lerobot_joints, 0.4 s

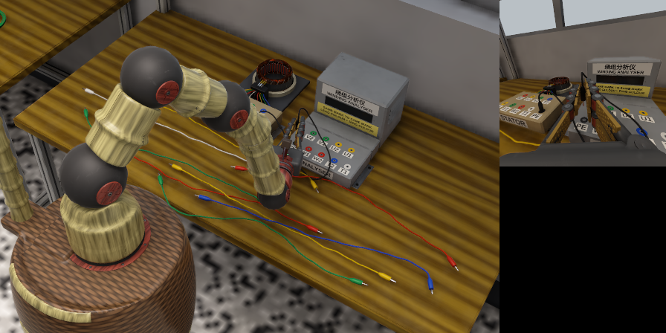R joints 19 42 82 41 142 77 10, 736 -66 138, 95 30 -2, 30 -95 -1, 10. Torso joints 395. Base. Camera -552 -735 1511, 57 37 -73, 55 -84 1
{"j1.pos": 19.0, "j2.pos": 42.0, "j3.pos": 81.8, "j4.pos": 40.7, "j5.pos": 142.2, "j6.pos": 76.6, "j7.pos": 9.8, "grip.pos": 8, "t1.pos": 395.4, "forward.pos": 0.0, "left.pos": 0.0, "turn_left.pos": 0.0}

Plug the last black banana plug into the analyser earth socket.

{"j1.pos": 18.5, "j2.pos": 49.3, "j3.pos": 79.1, "j4.pos": 36.5, "j5.pos": 142.8, "j6.pos": 76.8, "j7.pos": 9.3, "grip.pos": 0, "t1.pos": 395.5, "forward.pos": 0.0, "left.pos": 0.1, "turn_left.pos": 0.0}
